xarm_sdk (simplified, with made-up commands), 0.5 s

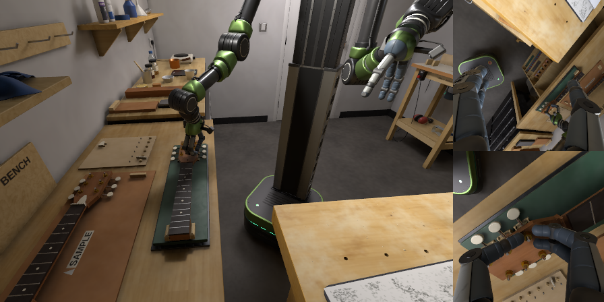R 614 -207 52, 15 3 -99, 96 22 15, 11, tips 0 -15 130, 12 14 130, -12 14 130. L 441 324 348, 27 -9 -96, 91 -31 29, 126, tips 0 75 145, 12 -74 147, -12 -74 147. Base. Camera 1137 335 557, -67 -49 -56, -58 81 -2
right.set_servo_cartesian([614.1, -207.2, 52.3, 171.4, -0.1, 102.7])
right.set_gripper_position(76)
right.move_thumb(0.0, -14.7, 129.7)
right.move_index(11.5, 13.5, 130.3)
right.move_middle(-11.5, 13.9, 130.4)
left.set_servo_cartesian([440.7, 323.6, 348.3, 163.2, 0.1, 71.4])
left.set_gripper_position(850)
left.move_thumb(0.0, 75.2, 145.4)
left.move_index(11.5, -74.1, 146.5)
left.move_middle(-11.5, -74.1, 146.5)
base.move(0.0, 0.0, 0.0)

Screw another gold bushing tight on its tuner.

right.set_servo_cartesian([607.1, -212.0, 53.2, 171.8, 0.1, 180.9])
right.move_thumb(0.0, -14.8, 128.9)
right.move_index(11.5, 13.7, 130.3)
right.move_middle(-11.5, 14.0, 130.8)
left.set_servo_cartesian([440.6, 323.4, 348.4, 163.3, 0.1, 71.4])
base.move(0.1, 0.0, 0.0)
